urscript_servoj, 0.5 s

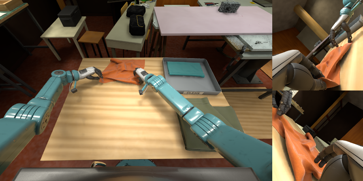R joints 42 7 -42 67 13 -26 14, 647 -11 750, 39 20 -90, 79 43 44, 49, tips 15 15 125, 21 79 125, 4 79 126. L joints 50 22 -15 36 102 -61 -95, 645 238 763, 32 -44 -84, -49 68 -55, 0, tips 15 -39 126, 21 -53 126, 5 -50 127. Torso joints 258. Base. Head 0 55. Camera 160 0 1302, 57 0 -82, 0 -100 0
servoj([0.7362, 0.1144, -0.7370, 1.1625, 0.2207, -0.4587, 0.2501]) # right
rq_move(124) # right
set_thumb([0.015, 0.015, 0.125]) # right
set_index([0.021, 0.079, 0.125]) # right
set_middle([0.004, 0.079, 0.126]) # right
servoj([0.8776, 0.3883, -0.2694, 0.6367, 1.7853, -1.0600, -1.6573]) # left
rq_move(255) # left
set_thumb([0.015, -0.039, 0.126]) # left
set_index([0.021, -0.053, 0.126]) # left
set_middle([0.005, -0.050, 0.127]) # left
set_torso([0.258])
set_base([0.000, 0.000, 0.0000])
set_head([-0.0005, 0.9607])

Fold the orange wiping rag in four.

servoj([0.6482, 0.1476, -0.7084, 1.2972, 0.1660, -0.5065, 0.2712]) # right
rq_move(111) # right
set_thumb([0.016, 0.011, 0.125]) # right
servoj([0.8780, 0.3885, -0.2699, 0.6371, 1.7845, -1.0594, -1.6561]) # left
set_thumb([0.019, -0.077, 0.106]) # left
set_index([0.019, -0.029, 0.114]) # left
set_middle([0.005, -0.035, 0.119]) # left
set_head([-0.0021, 0.9603])
